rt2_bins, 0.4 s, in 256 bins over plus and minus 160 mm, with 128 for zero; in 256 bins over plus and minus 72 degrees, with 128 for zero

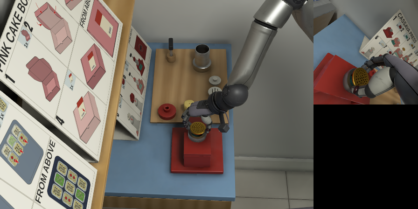R 487 -88 128, 1 0 -100, 90 -43 1, 43, tips 13 10 105, 20 65 105, 5 66 105, -9 36 49. Base. Camera 615 860 1352, -1 -65 -76, -100 7 -4

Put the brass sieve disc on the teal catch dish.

0 128 128 121 128 128 128 167 128 130 127 128 128 128 128 127 128 128 128 128 128 128 128
